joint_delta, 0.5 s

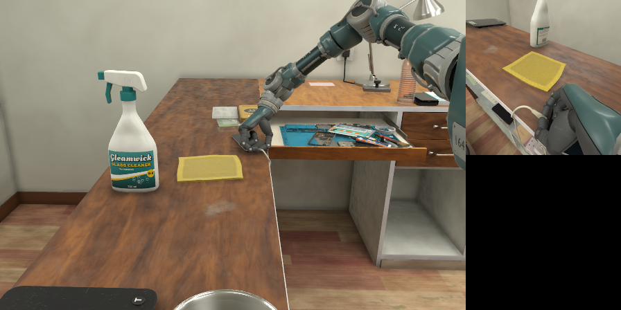R joints -37 110 -13 75 7 55 107, 422 -470 340, -16 46 -87, 94 34 0, 0, tips 19 36 107, 20 52 105, 6 45 63, -10 42 54, -22 42 50. Torso joints 548. Camera 461 655 759, 3 -94 -35, -100 -3 0

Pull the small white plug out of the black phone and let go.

R642536369620477339450500t502523483i503483487m500500500r500501502l500500500
